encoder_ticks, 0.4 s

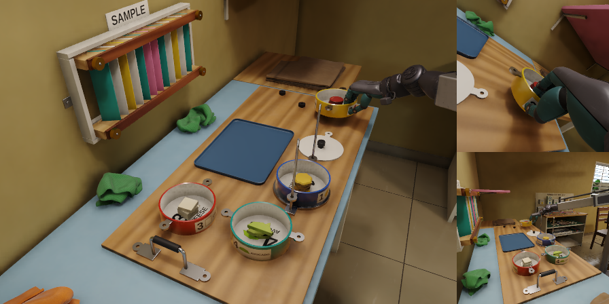R joints 69 77 282 42 -30 -51, 449 -806 76, 24 -24 -94, 66 -67 34, 2, tips 16 40 122, 21 61 122, 4 53 123, -12 57 119, -28 69 108. Torso joints 694. Base. Camera 758 237 640, 7 -81 -58, -100 -7 -2
2831,2928,282,2525,1711,1467,2,16,40,122,21,61,122,4,53,123,-12,57,119,-28,69,108,694,0,0,2048

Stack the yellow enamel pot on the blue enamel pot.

2788,2974,221,2431,1703,1585,0,17,57,115,21,52,120,5,49,121,-12,55,119,-28,67,108,694,0,0,2048
